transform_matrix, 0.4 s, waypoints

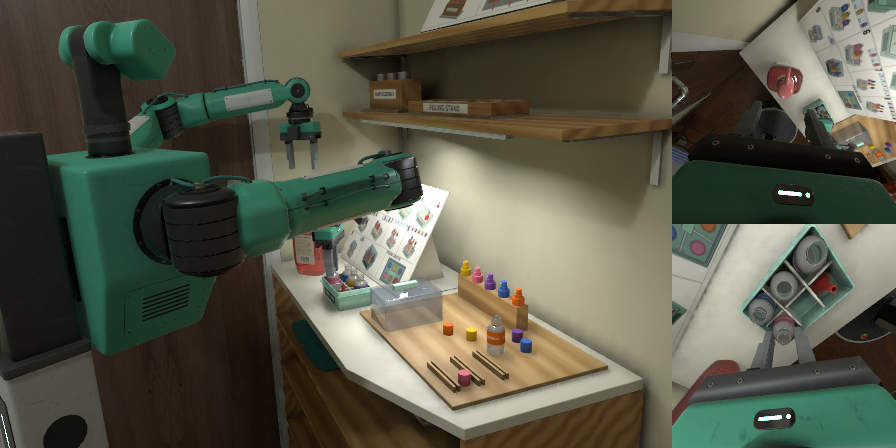R 612 67 876, -1 1 -100, -88 -48 0, 30. L 699 253 1128, 1 -1 -100, 33 -94 1, 64. Base. Camera -316 -936 1347, 67 70 -25, 71 -70 -6
right matrix: 0.480 -0.877 -0.007 0.612 -0.877 -0.480 0.006 0.067 -0.008 0.004 -1.000 0.876; gripper: 0.030
left matrix: 0.943 0.333 0.006 0.699 0.333 -0.943 -0.007 0.253 0.003 0.008 -1.000 1.128; gripper: 0.064
base: 0.000 0.000 0.000

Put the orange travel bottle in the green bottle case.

right matrix: 0.480 -0.877 -0.008 0.611 -0.877 -0.480 0.005 0.056 -0.008 0.004 -1.000 0.900; gripper: 0.040
left matrix: 0.943 0.333 0.006 0.699 0.333 -0.943 -0.005 0.253 0.004 0.007 -1.000 1.128
